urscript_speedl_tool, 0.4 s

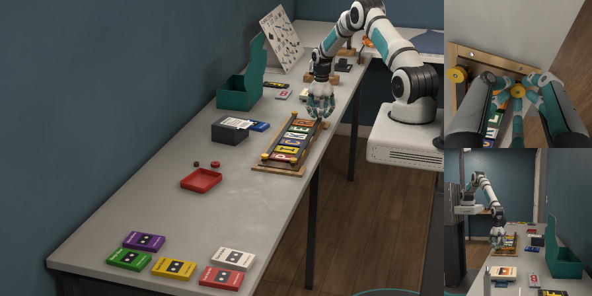R 396 1023 2552, 0 100 0, 56 0 -83, 31, tips 0 -23 146, 23 -7 146, 14 19 146, -14 18 146, -23 -7 146. Base. Camera 1078, 0 42 91, 100 1 0

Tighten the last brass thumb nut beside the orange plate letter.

speedl(in_tool([0.000, -0.001, -0.001, 0.02, 0.00, -1.62]), a=5)
rq_move(201)
set_thumb([0.000, -0.001, 0.002])
set_index([0.002, -0.001, 0.002])
set_middle([0.001, 0.002, 0.002])
set_ring([0.001, 0.003, 0.000])
set_little([0.000, 0.000, 0.000])
set_base([0.000, 0.000, 0.000])
